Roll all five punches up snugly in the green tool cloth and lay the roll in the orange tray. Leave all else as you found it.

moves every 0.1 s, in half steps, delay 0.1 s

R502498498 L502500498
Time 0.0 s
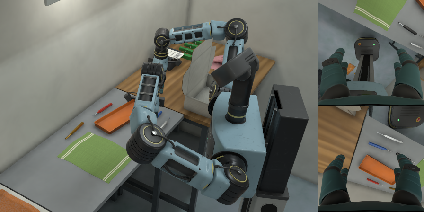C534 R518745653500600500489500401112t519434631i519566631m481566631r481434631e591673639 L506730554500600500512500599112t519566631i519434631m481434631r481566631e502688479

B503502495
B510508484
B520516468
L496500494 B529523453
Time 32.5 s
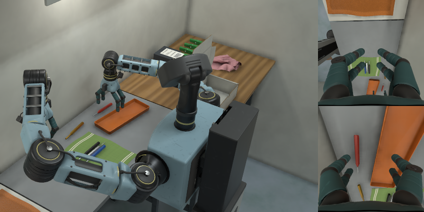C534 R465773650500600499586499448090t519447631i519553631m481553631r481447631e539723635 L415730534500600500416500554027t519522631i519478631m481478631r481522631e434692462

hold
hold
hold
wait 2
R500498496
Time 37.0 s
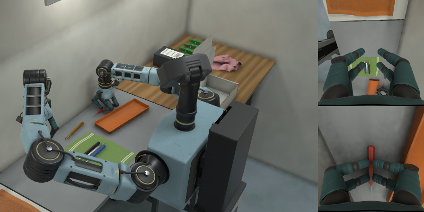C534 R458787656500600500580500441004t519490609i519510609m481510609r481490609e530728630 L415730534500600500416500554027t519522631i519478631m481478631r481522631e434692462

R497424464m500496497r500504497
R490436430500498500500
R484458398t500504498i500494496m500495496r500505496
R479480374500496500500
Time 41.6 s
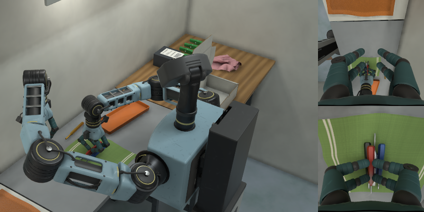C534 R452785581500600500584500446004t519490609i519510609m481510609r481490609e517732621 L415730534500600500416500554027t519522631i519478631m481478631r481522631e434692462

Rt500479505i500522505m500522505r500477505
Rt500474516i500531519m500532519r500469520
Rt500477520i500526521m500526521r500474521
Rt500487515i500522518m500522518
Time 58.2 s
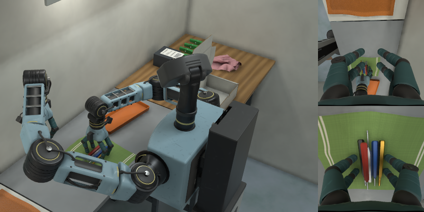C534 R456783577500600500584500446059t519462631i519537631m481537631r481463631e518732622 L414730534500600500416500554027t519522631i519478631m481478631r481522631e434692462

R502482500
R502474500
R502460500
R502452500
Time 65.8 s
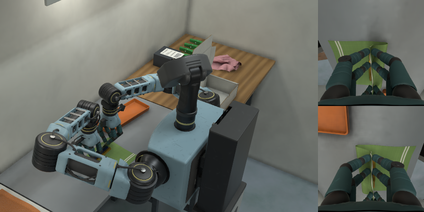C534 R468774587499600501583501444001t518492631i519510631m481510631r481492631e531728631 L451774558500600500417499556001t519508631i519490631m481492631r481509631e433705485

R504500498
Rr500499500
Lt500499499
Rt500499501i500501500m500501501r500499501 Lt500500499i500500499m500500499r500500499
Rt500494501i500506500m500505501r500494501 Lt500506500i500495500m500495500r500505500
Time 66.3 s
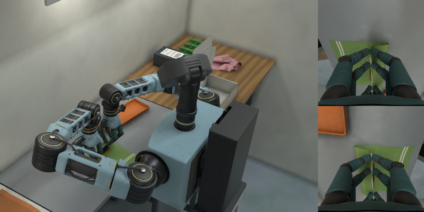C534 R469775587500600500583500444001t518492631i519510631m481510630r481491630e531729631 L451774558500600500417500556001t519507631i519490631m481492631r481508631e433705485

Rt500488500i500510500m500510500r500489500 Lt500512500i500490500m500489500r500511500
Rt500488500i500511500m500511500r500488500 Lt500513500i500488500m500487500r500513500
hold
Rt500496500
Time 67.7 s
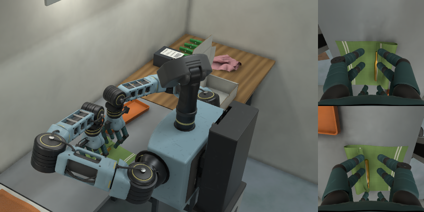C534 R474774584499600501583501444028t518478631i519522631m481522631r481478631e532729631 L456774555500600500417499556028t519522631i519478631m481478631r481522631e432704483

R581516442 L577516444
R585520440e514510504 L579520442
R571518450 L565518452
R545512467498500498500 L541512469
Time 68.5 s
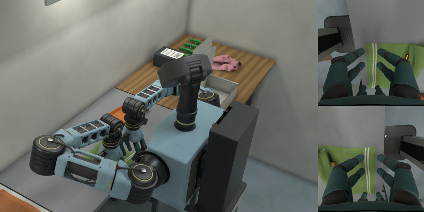C534 R491778571500600500583500444028t518478631i519522631m481522631r481478631e536731632 L472778543500600500417500556028t519522631i519478631m481478631r481522631e432705481

R502514500 L504514500
R504526500 L506528500
R504534500 L504534500
R504530500 L502530500
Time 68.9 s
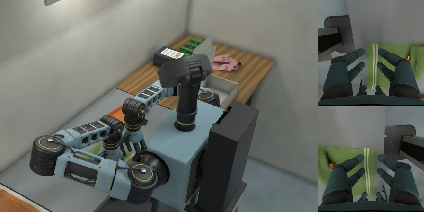C534 R491780571500600500583500444028t518478631i519522631m481522631r481478631e536732632 L473780543500600500417500556028t519522631i519478631m481478631r481522631e432705481

R502520500 L502520498
hold
hold
hold
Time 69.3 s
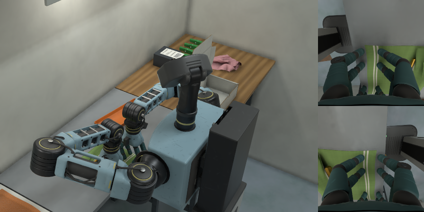C534 R492783571500600500583500444028t518478631i519522631m481522631r481478631e537733632 L473783543500600500417500556028t519522631i519478631m481478631r481522631e432707482

R496504502t500505500i500495500m500495500r500505500 L496502502t500496500i500505500m500504500r500496500
R492502504 L492502506
R488502506i500495500m500495500 L488502508t500496500i500505500m500504500r500496500
R488502508t500504500i500495500m500495500r500504500 L488502508t500496500i500505500m500504500r500496500
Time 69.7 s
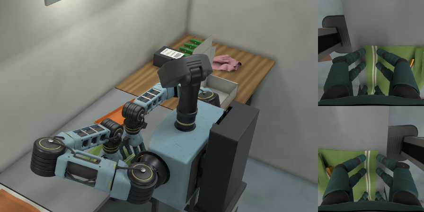C534 R491783572500600500583500444020t518482631i519518631m481518631r481482631e537733632 L472784544500600500417500556021t519518631i519482631m481481631r481519631e432707482

R488502508t500504500i500495500m500495500r500504500 L488502508t500496500i500505500m500504500r500496500
R488502508t500504501i500495500m500495500r500504501 L488500508t500497501i500505500m500504500
R490502506t500503501i500495500m500495500r500504501 L490500506t500497501i500505500m500504500r500497501
Rt500502501r500503501 Lt500497501i500504500m500504500r500497501
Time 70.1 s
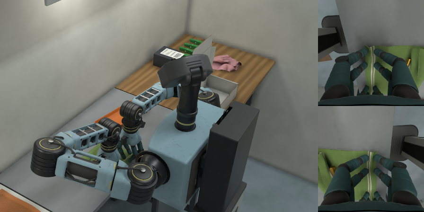C534 R489783573500600500583500444008t518489631i519513631m481513631r481487631e537733632 L470783545500600500417500556010t519513630i519486631m481485631r481514630e432708483

Rt500508496i500485493m500485493r500513494 Lm500504500r500496500
Rt500516492i500473485m500473485r500525486 Lt500496498i500508497m500508497r500493497
Ri500476487m500476487r500522487 Lt500486494i500522489m500521490r500479490
Rt500511495i500481491m500482491r500517491 Lt500482490i500528483m500527484r500474484
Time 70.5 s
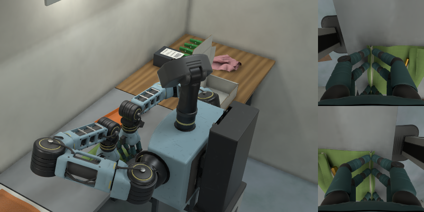C534 R488784574500600500583500444000t518492629i519508630m481508630r481493629e537733632 L470784545500600500417500556000t519509630i519492630m481491630r481509629e432708483

Rt500510496i500484492m500484492r500514493 Lt500486493i500522488m500520489r500480489
Rt500508497i500486494m500487494r500512494 Lt500488494i500519490m500517491r500483491
Rt500507497i500488495m500488495r500511495 Lt500490496i500517492m500514493r500486493
Rt500506498i500490496m500490496r500509496 Lt500491496i500515493m500513494r500487494
R498492502t500505498i500492496m500492497r500507497 L498490500t500492497i500513494m500511495r500489495e502488500
R490474506t500504499i500493497m500493497r500506498 L490474506m500510496r500490496
R480454512t500503499i500494498m500494498r500505498 L480456512t500493497i500511495m500509496r500491496
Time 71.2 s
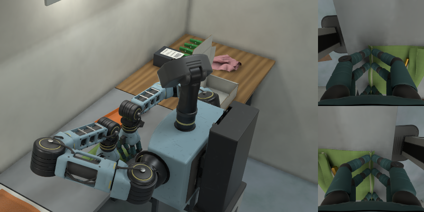C534 R488783574500600500583500444000t518492630i519508630m481508630r481492630e537733632 L469783546500600500417500556000t519508630i519493630m481492629r481508629e432707482

R472438519i500495498m500495498r500504498 L472442519
R463436523t500502500i500496499m500496499r500503499 L465438523t500494498i500509496m500508497r500493497
R457440529t500501500i500497499m500498499r500502499 L459442527t500495498m500507497
R447450535i500498500r500501500 L451450533i500508496m500506497r500494497
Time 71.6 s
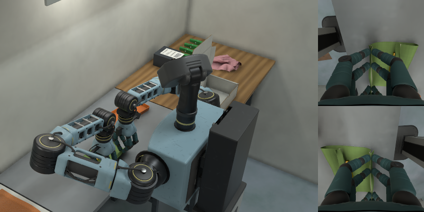C534 R483774577500600500583500444000t518492630i519508631m481508630r481492630e535730632 L465774549500600500417500556000t519508630i519492630m481492630r481508629e432704481

R437460542m500499500 L439460541i500507497m500506498r500495498
R431472546i500499499 L433474544t500496498m500505498
R429488548t500501500i500499499r500501500 L433488546
R431506546m500499500r500500501 L435506544t500496499i500506498r500496499
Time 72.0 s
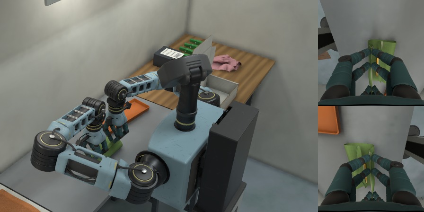C534 R473768584500600500583499444001t518492631i519509631m481508631r481491630e532726631 L455768555500600500417500556000t519508630i519492630m481492630r481508630e433702483

R435524544t501500500i500499500 L437520542r500495498
R441538539 L441534539i500507497
R451546535 L449542533i500507497
R461548527t499500500 L459544527t500497499i500505498m500503499r500497499
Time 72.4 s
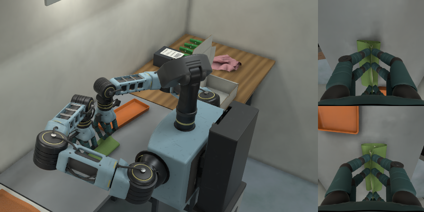C534 R462771591501600499583499444001t519492631i519509631m481508631r481491631e528727630 L445771562501600500417501556000t519508630i519492630m481492630r481508630e433705487

R470544521r500500499 L468542521t500498500i500504499m500501500r500499500
R480536514 L480534512t500499500i500503499
L490520506i500502499m500501500r500500501
R496510502 Lm500501500
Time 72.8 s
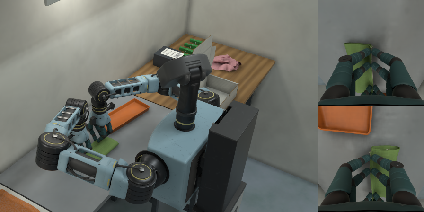C534 R457778595501600500583499444001t518491631i519509631m481508631r481491631e526729628 L439778566500600500417500556000t519508631i519492631m481492630r481508630e434709490

Lm500500501
Li500502500
hold
Rm500501500 Li500501500r500501500
R500498498t500498500i500502500m500503500r500498500 L500500500t500502500i500499500m500498500r500503500
R500498500t500494500i500506500m500507500r500494500 Lt500506500i500494500m500494500r500506500
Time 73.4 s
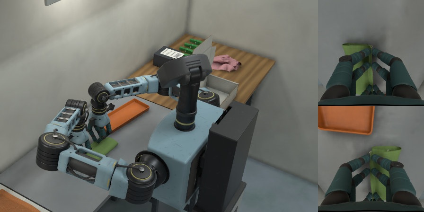C534 R457779595500600500583500444001t518491631i519509631m481508631r481491631e526730628 L439779566500600500417500556000t519508631i519492631m481491631r481509631e434709491

R496500502t500491500i500509500m500509500r500492500 L496502502t500509500i500491500m500491500r500508500
R492504504 L492504504i500491500r500507500
R484510508i500505500 L486510508
R476516515 L480516512
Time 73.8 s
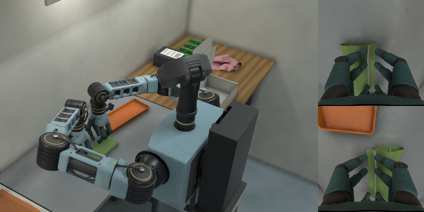C534 R456779595500600500583500444017t518483631i519516631m481516631r481483631e525730628 L438779567500600500417500556017t519517631i519484631m481484631r481517631e434710491

R468512521 L474518515i500499500
R464498521 L470510517
R474464509 L472486517
R492434486 L476458511
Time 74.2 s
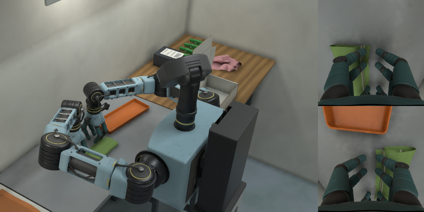C534 R451781599500600500583499444020t518482631i519518631m481518631r481482631e523730626 L434781569500600500417500556019t519518631i519482631m481482631r481518631e435712494

R515436442 L468436495
R532456401502498500500 L455426473
R541480379500496500500 L433434452
R539492383500496500500 L414448434
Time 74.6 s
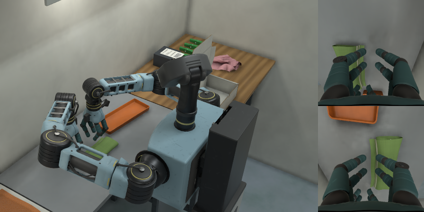C534 R453772590500600500583500444020t518482631i519518631m481518631r481482631e520727625 L428772568500600500417500556019t519518631i519482631m481482631r481518631e435709493

R530498415 L404458426
L400462424
L404464426e491486456
L414468434
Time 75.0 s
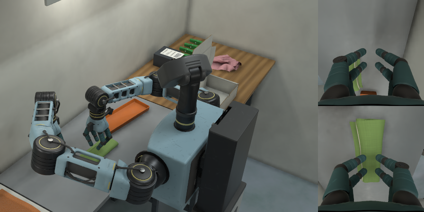C534 R457771577499600500584501445020t518482631i519518631m481518631r481482631e517727623 L413765557500600501417500556019t519518631i519482631m481482631r481518631e432706484

L443478453
hold
L490494490
hold
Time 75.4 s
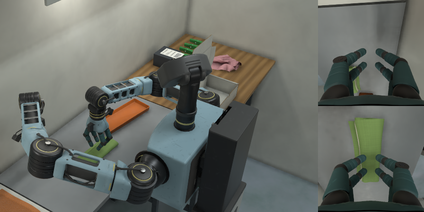C534 R457772576500600500584500445020t518482631i519518631m481518631r481482631e517727622 L403762550500600500417500556019t519518631i519482631m481482631r481518631e431705478

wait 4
L504498500
hold
hold
hold
R502502500t500494500i500506500m500507500r500493500
R502504500t500482500i500518500m500519500r500481500 L502500500
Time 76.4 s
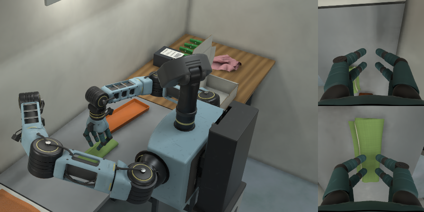C534 R457772576500600500584500445020t518482631i519518631m481518631r481482631e517727622 L403762550500600500417500556019t519518631i519482631m481482631r481518631e431704478

R502506502t500475500i500525500m500525500r500475500
R504508502r500480500
R504508502
R504508502
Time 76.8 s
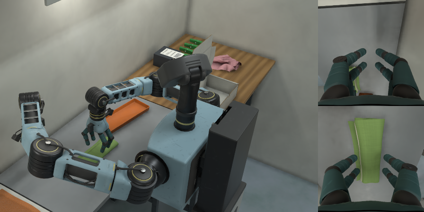C534 R457773577500600500584500445063t518460631i519539631m481539631r481461631e518728623 L403762550500600500417500556019t519518631i519482631m481482631r481518631e431704478

R504508502
R504508502
R502508500
R502508500
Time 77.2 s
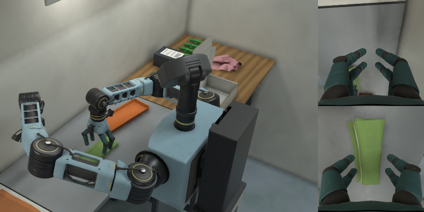C534 R458774577500600500584500445071t518456631i519543631m481543631r481457631e518729623 L403762550500600500417500556019t519518631i519482631m481482631r481518631e431704478

R502508500500502500500
R504512502
R504522502
R504532500
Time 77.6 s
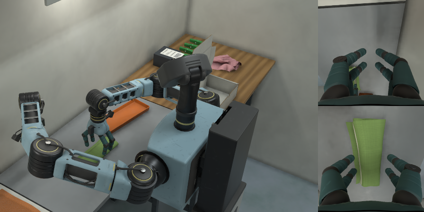C534 R458776577500600500583500445071t518456631i519543631m481543631r481457631e518729623 L403762550500600500417500556019t519518631i519482631m481482631r481518631e431704478

R502538500
R502538500
R502528500
hold
